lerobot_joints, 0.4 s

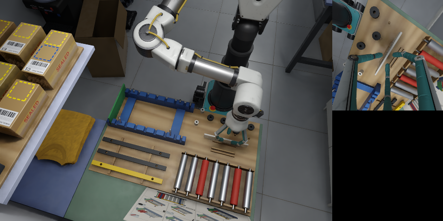R joints 71 24 -96 109 69 -83 87, 487 11 850, 0 0 -100, 100 -1 0, 35, tips 0 -24 199, 21 12 199, -21 12 199. Torso joints 430. Base. Camera 921 -117 1765, -47 -14 -87, -26 96 -2
{"j1.pos": 71.4, "j2.pos": 24.4, "j3.pos": -95.9, "j4.pos": 108.6, "j5.pos": 68.7, "j6.pos": -83.0, "j7.pos": 87.0, "grip.pos": 20, "thumb_x.pos": 0.0, "thumb_y.pos": -24.2, "thumb_z.pos": 199.2, "index_x.pos": 20.9, "index_y.pos": 11.8, "index_z.pos": 199.5, "middle_x.pos": -20.8, "middle_y.pos": 11.7, "middle_z.pos": 199.2, "t1.pos": 430.5, "forward.pos": 0.0, "left.pos": 0.0, "turn_left.pos": 0.0}

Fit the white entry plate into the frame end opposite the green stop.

{"j1.pos": 69.1, "j2.pos": 24.0, "j3.pos": -97.3, "j4.pos": 106.3, "j5.pos": 66.2, "j6.pos": -80.9, "j7.pos": 85.9, "grip.pos": 20, "thumb_x.pos": 0.0, "thumb_y.pos": -24.6, "thumb_z.pos": 199.1, "index_x.pos": 21.3, "index_y.pos": 11.9, "index_z.pos": 199.5, "middle_x.pos": -20.2, "middle_y.pos": 11.7, "middle_z.pos": 199.3, "t1.pos": 430.5, "forward.pos": 0.0, "left.pos": 0.0, "turn_left.pos": 0.0}
